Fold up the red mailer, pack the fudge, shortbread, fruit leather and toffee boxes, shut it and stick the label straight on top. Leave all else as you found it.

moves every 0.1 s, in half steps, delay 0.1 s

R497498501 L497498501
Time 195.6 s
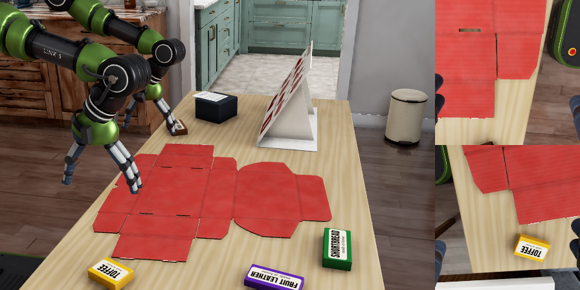C524 R440611451500600500599500484126t500425646i512574647m488574647e380525474 L448625561500600500401500516126t500575645i512426647m488426647e391532584

hold
hold
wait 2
R495496502
hold
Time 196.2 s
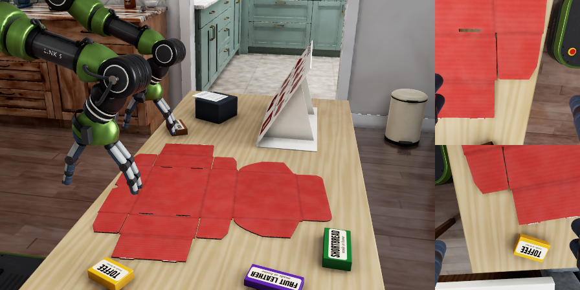C524 R441611451500600500599500484126t500425646i512574647m488574647e380525474 L448625561500600500401500516126t500575645i512426647m488426647e391532584

hold
hold
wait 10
B503499501
B509495502
B518490505
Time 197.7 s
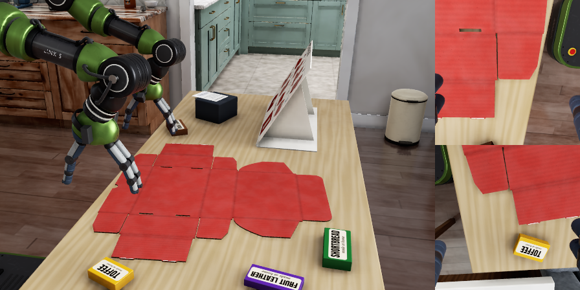C524 R441610451500600500599500484126t500425646i512574647m488574647e382525473 L448625561500600500401500516126t500575645i512426647m488426647e392532583

B528486507
B536482509
B542479510
B546476512
B549475512
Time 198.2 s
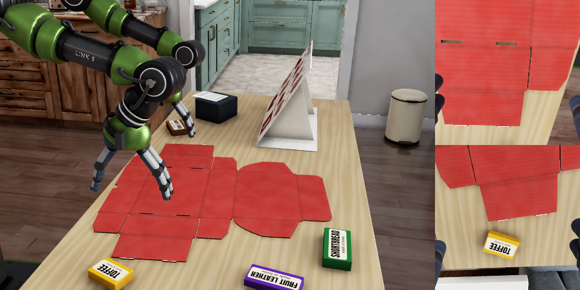C524 R463611443500600500599500487126t500425646i512574647m488574647e402525463 L466625553500600500401500513126t500575645i512426647m488426647e409531573

B549475512
B547477512
B544478511
B539481510
B532484508
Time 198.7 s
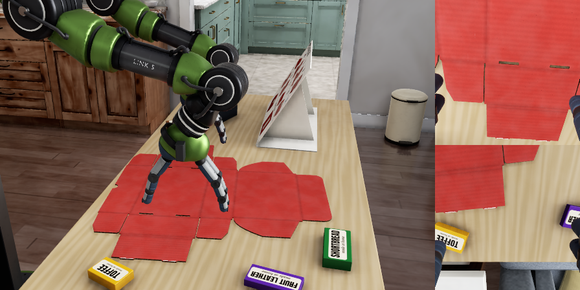C524 R487611434500600500600500491126t500425646i512574647m488574647e423525453 L486625544500600500400500509126t500575645i512426647m488426647e426532564

B524488506
B515492504
hold
hold
hold
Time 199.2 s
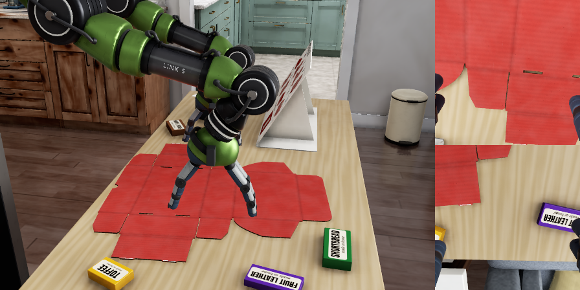C524 R497611431500600500600500493126t500425646i512574647m488574647e434526449 L494625541500600500400500507126t500575645i512426647m488426647e435533559

hold
hold
hold
hold
hold
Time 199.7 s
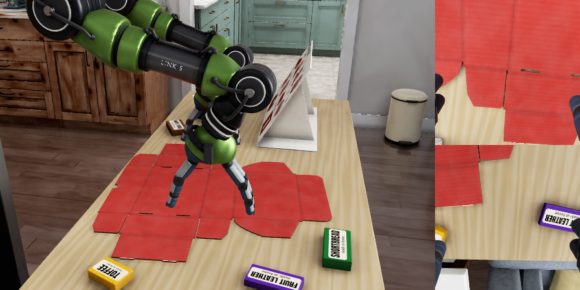C524 R497611431500600500600500493126t500425646i512574647m488574647e435525448 L494625541500600500400500507126t500575645i512426647m488426647e436532559

hold
Rt500501500i500499500m500499500 L493498502t500499500i500501500m500501500
R497496501499500497500t500509500i500491500m500491500 L482510502499498491500t500491500i500509500m500509500
R499498502t500512500i500488500m500488500 L473520503499498485500t500488500i500512500m500512500
Rt500511500i500489500m500489500 L471520503499498485500t500489500i500511500m500511500
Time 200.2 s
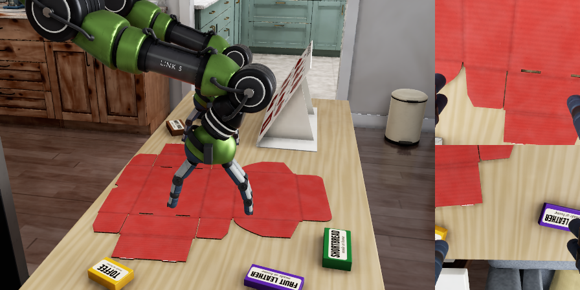C524 R497611431500600500600500493121t500430646i512568647m488568647e434525448 L493626542502600500400502507121t500570646i512431647m488431647e434533559

R497498501t500504500i500501500m500501500 Lt500489500i500511500m500511500
Rt500508501i500495501m500495501 L491504501t500489500i500511500m500511500
Rt500502500i500497500m500497500 Lt500489500i500511500m500511500
Rt500503499i500497499m500497499 Lt500489500i500511500m500511500
Ri500498499m500498499 Lt500489498i500511497m500511497
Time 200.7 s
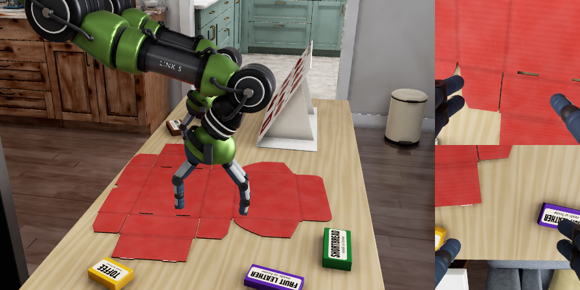C524 R497611431501600500600499493101t500441646i512559648m488559648e434526449 L491628542507600500400507506087t500553646i512449647m488449647e426539561

Rt500505500i500497500m500497500 Lt500489494i500511493m500511493
Rt500517501i500487501m500487501 Lt500488488i500512487m500512487
Rt500499500i500499500m500499500 L495496502t500488486i500512487m500512487
L495494502t500489489i500511490m500511490
Rt500491499 L495496502t500490494i500509495m500509495
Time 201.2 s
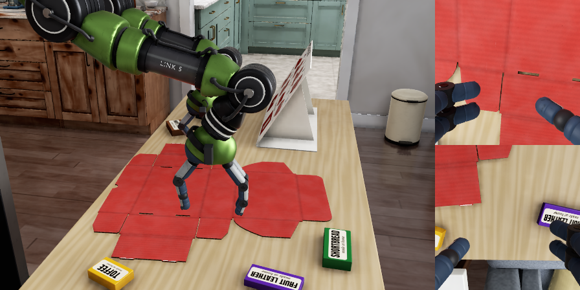C524 R497611431501600500600499493092t500445646i512555647m488555647e434526448 L490628542507600500400507506046t500532632i512469632m488469632e426539561

Lt500498499i500501499m500501499
Lt500498500i500502500m500502500
Lt500495498i500503499m500503499
Lt500497500i500502500m500502500
Lt500495498i500503499m500503499
R497498501500500494500 L490500499499500496500t500501500i500501500m500501500
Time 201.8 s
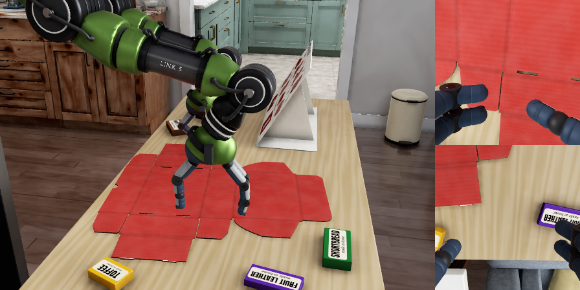C524 R497611431501600500600499493098t500442646i512557647m488557647e434526448 L490628542507600500400507506034t500525629i512475630m488475630e425539561

R497500501496498482500 L469504491500498489500t500501500
R493500502494496470500 L445508482499496480500
R489498502492496463500 L420506474498496476500
R487498512493504461500 L401500469497496471500
R487506531497522471500 L383492460497496471500
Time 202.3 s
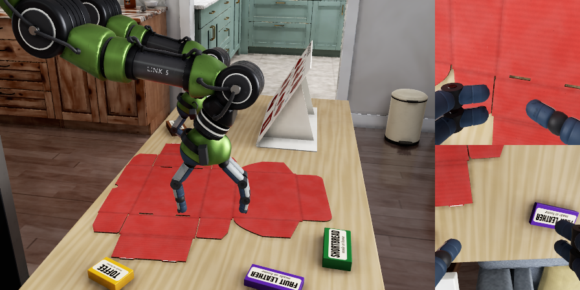C524 R497611431516599497599484494098t500442646i512557647m488557647e420537452 L483629539517599499402517505033t500526629i512475630m488475630e407547564

R487518553505542485500 L370482454499496474500
R490526571513560500500 L363470451499496478500
R488530581516566514500 L359460449499496480500
R489528583517564529500 L359452449498498482500
R487522583517558536500 L359454449497498484500
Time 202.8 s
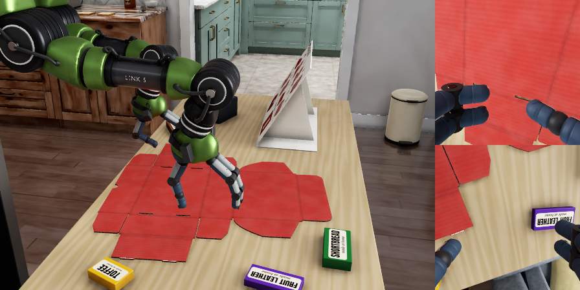C524 R495616443519598495591480463098t500442646i512557647m488557647e418539455 L457624529533594500406533502033t500526629i512475630m488475630e379553573

R485516588515558531500 L362470453498498487500
R481512595510562520500 L379486459499498491500
R477508606507570511500 L418498475498500493500
R473502618502576505500 L458500487499500497500
R471496623502580501500 L484500496
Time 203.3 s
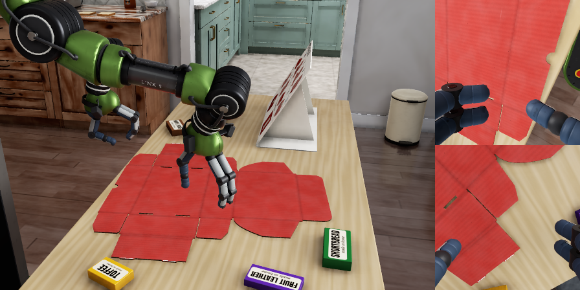C524 R492619461502600498568498427098t500442646i512557647m488557647e419539459 L435620521541591500409541501033t500526629i512475630m488475630e368552584

R466492626502582501500
R464492625503582499500
R461494622503582499500
R457500621503582499500
R460502605503572499500
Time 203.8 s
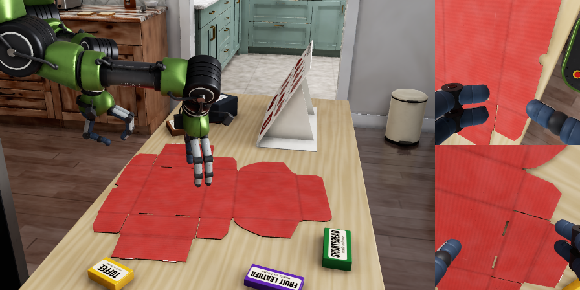C524 R486618486501600498519497402098t500442645i512557647m488557647e402547466 L434620521541591500409541501033t500526629i512475630m488475630e368552584

R471502570503550499500
hold
hold
hold
hold
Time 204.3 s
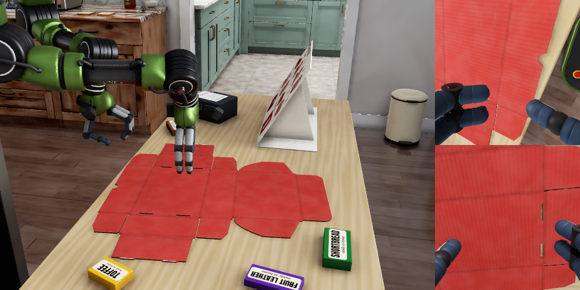C524 R481619497501600498492498400098t500442645i512557647m488557647e395549467 L434620521541591500409541501033t500526629i512475630m488475630e368552583

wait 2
R497498501
L498500499
R498498499
R498498499
L498500499
hold
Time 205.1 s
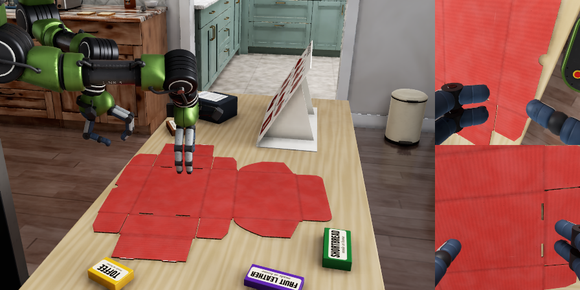C524 R481619497501600499492499400098t500442645i512557647m488557647e395549467 L434620521541591500409541501033t500526629i512475630m488475630e368552583

hold
R497500501 L498502499
R498512499e502512501 L498512499e500514500
R498528499e502530501 L498530499e500530500
R498548499e504546501 L498550499e500546500
R498562499e504552501 L498564499e501554498
R497562501e504554501 L498562499e500556500
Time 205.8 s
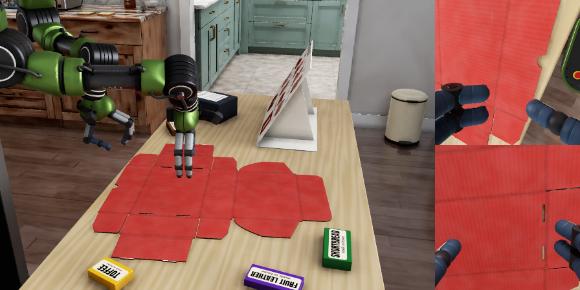C524 R481624497501600499492499400098t500442645i512557647m488557647e395555467 L434625520541591500409541501033t500526629i512475630m488475630e369557583

R497560501e504554501 L497558501e500556500
R497556501e504554501 L497556501e500556500
R498554499e502554501 L497554501e500556500
R498550499e502556501 L500550500e500556500
R498538499e500554500 L500538500e500554500
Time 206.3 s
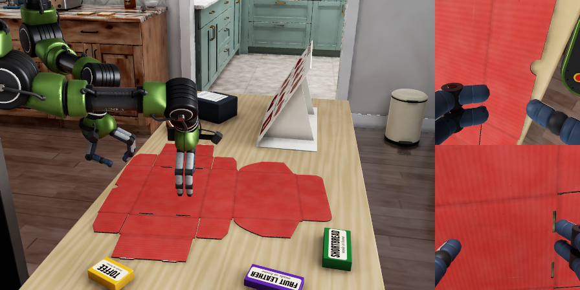C524 R481635497501600499492499400098t500442645i512557647m488557647e395563467 L433636521541591500409541501033t500526629i512475630m488475630e369566583

hold
hold
R498500499500500500500
hold
hold
hold
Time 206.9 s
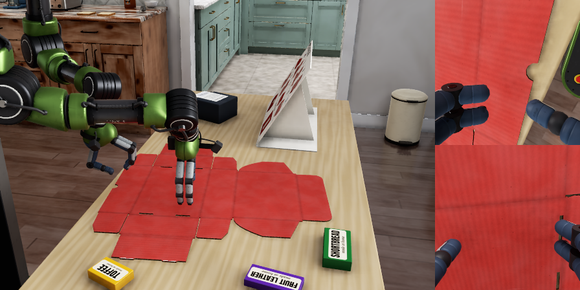C524 R481639497500600499492499400098t500442645i512557647m488557647e395570467 L434641521541591500409541501033t500526629i512475630m488475630e368573583

R502518501
R504536499
R504544499499500502500
R500542500
R500536500
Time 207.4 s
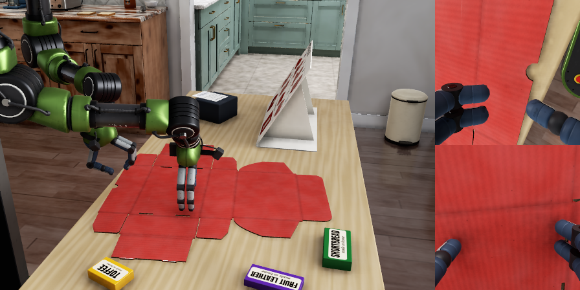C524 R482644497500600498492498400098t500442645i512557647m488557647e397570467 L434641520541591500409541501033t500526629i512475630m488475630e369573583

R497532501
R496532499
hold
Rt500498500
hold
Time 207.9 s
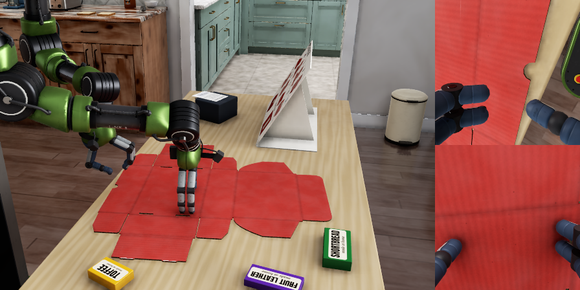C524 R482646497500600499492499400098t500443645i512558646m488558646e398569467 L433641521541591500409541501033t500526629i512475630m488475630e369573583

Rt500498501
Rt500497501
L503504499
L503520499
L503538499
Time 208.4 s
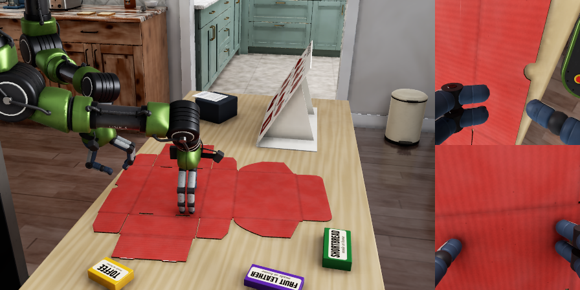C524 R482645497500600499492500400098t500443646i512558646m488558646e398569467 L433641520541591500409541501033t500526629i512475630m488475630e369573583

Ri500499501m500499501 L502544501
Rt500496500 L503538499
L504524499
L509512499
L517506500
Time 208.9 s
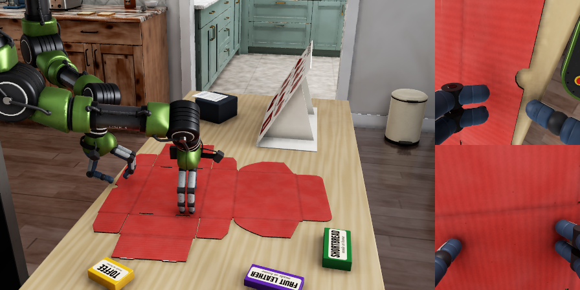C524 R482645497500600499492499400098t500442646i512557646m488557646e398569467 L433647520541591500409541501033t500525629i512475630m488475630e369573582

L526506499t500501501
L526504499
Rt500496500 L517504500501500498500t500502502
L511498500499500485500
Rt500495500m500500501 L508494501500500470500
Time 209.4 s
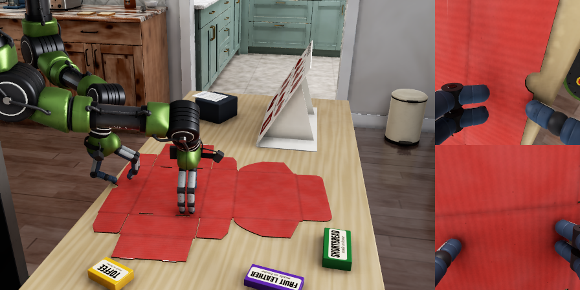C524 R482645497500600499492499400098t500442645i512557646m488557646e398569467 L435648520541591500409541501033t500525628i512475630m488475630e371573581

L506490500498500457500t500502502
Ri500500501 L506486500499500451500t500501502
L506486500499500449500
Rm500500501 L506484500500500453500
L509482499499500466500t500497500
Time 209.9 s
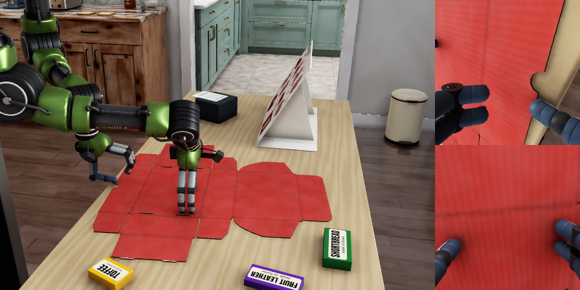C524 R482645497500600499492499400098t500442646i512557647m488557647e398569467 L435645520565576500424565501037t500530631i512475630m488475630e367572589

L511480498t500495500
L514476497t500493499
L517476495t500492498
Rm500500501 L518474496498500499500t500491498
L523476495497500501500t500490497
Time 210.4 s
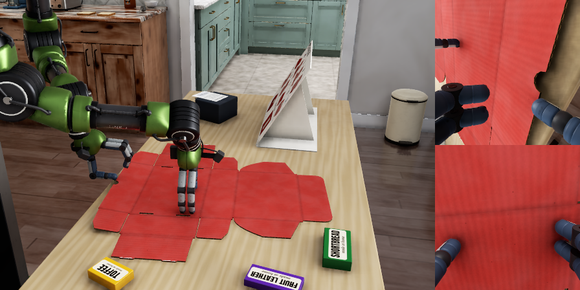C524 R482645497501600499492499400099t500441646i512557647m488557647e398569467 L436640520572569500431572501039t500531631i512475630m488475630e366571593

L525476496498500506500t500489497
L525476494498498506500t500488496
L515486499500498506500t500499499
Rm500501501 L507492498501500504500t500504500
Ri500501500 L504496499t500505501
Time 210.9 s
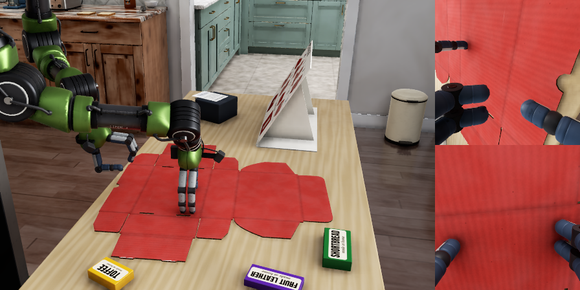C524 R482645497500600499491499400099t500441646i512557647m488557647e398569467 L439636520570571499429570500029t500522628i512475630m488475630e366571591

Rt500497500 L500498500
Rt500501500i500499500m500499500 L482498502501500498500
Rt500506501i500496501m500496501 L465500502
Rt500508501i500494501m500494501 L461514503499500508500
Rt500507501i500495501m500495501 L469530504501500522500
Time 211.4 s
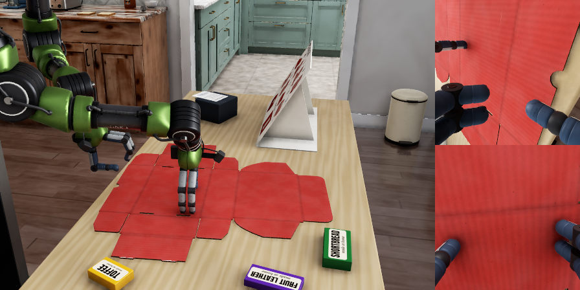C524 R482645497500600499491499400099t500441645i512558647m488558647e398569467 L435636520570572499428570501033t500525629i512475630m488475630e366571594

Rt500505501i500496501m500496501 L482546502501500534500
Rt500504501m500496501 L491552501501500539500
Rt500503501i500497501m500497501 L496540501500500530500
Rt500502501
Ri500498500m500498500 L500510500
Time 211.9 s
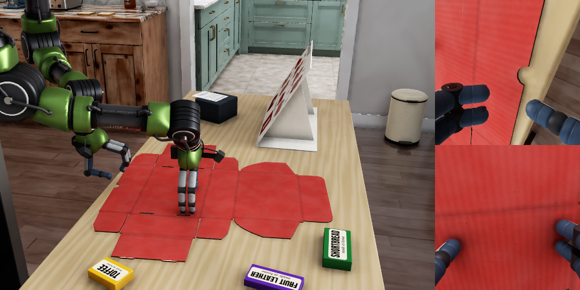C524 R482645497500600499491499400100t500442645i512558647m488558646e398569467 L432644521554584499416554501033t500526629i512475630m488475630e366572589

hold
Rt500501500
Rt500501501
hold
Ri500499501m500499501
L504502499
L507502498
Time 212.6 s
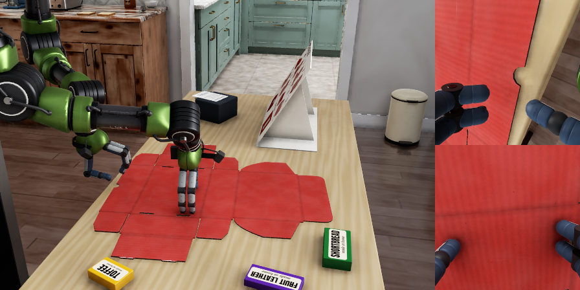C524 R482646497500600499491499400100t500441645i512558646m488558646e398569467 L431645521554584499416554501033t500526629i512475630m488475630e366572589

L509502499
hold
L504502499
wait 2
R492524499
R489518500
